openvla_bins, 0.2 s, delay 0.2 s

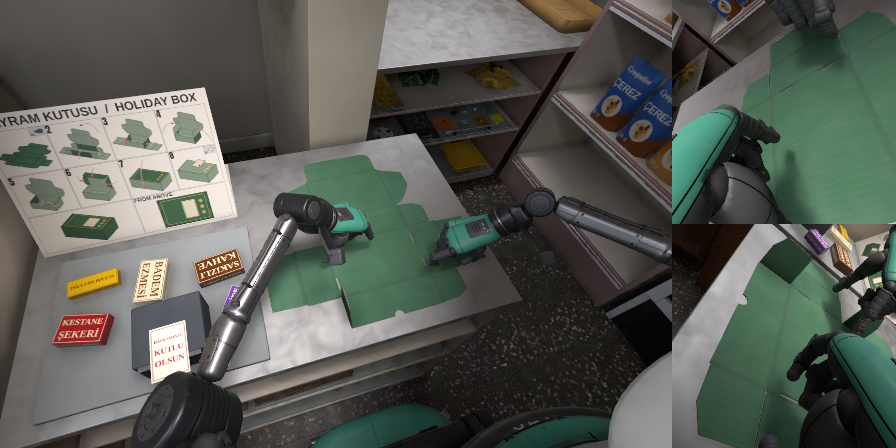R 252 88 761, -12 57 81, -98 5 -19, 35, tips 16 13 115, 15 81 115, 6 44 74, -10 41 66, -21 39 59. L 30 50 756, -1 56 83, -86 41 -29, 70, tips 15 11 123, 15 -103 124, 6 -44 75, -10 -40 66, -22 -40 60. Base. Camera 696, 5 -58 -81

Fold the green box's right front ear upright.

127 131 132 128 128 128 69 128 136 127 129 121 125 128 128 128 128 128 127 128 128 127 137 136 132 127 128 127 190 128 129 127 128 128 128 128 128 128 128 128 128 128 128 128 128 128 128
